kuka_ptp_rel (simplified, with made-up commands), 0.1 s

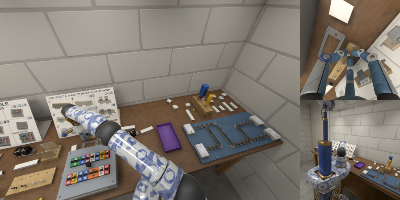R joints -42 73 3 33 -3 74 43, 539 444 911, 0 0 -100, 100 1 0, 14, tips 0 -16 148, 12 7 147, -13 7 147. Torso joints 593. Base. Camera 20 130 1624, 72 -18 -67, -25 -97 0

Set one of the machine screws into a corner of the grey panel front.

PTP_REL {A1 0.00, A2 -0.13, A3 0.00, A4 0.24, A5 0.00, A6 -0.11, A7 0.01}
GRIP(8.2)
SET_index({index_x -2.9, index_y -1.9, index_z -0.1})
SET_middle({middle_x 2.2, middle_y -1.7, middle_z 0.7})
